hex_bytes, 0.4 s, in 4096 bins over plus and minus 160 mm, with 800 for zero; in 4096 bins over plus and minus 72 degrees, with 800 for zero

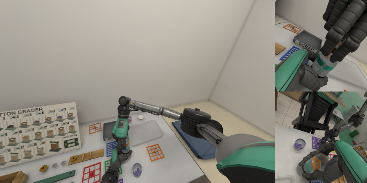R -62 483 306, 1 100 0, -16 0 -99, 40, tips 14 18 124, 24 73 126, 6 73 125, -10 40 61, -21 39 55. L -48 572 318, 68 40 61, 67 0 -74, 26, tips 15 -24 123, 24 -62 124, 7 -68 124, -11 -43 55, -22 -42 51. Base. Camera 618, 1 48 88, 100 -2 0

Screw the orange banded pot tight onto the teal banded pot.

7EC7FA8117F8801C9DBC880080080080080080080080080080480D7DE7F68027E4800800800800800800E3F80E800800800800800800800800800800800800800800800800800
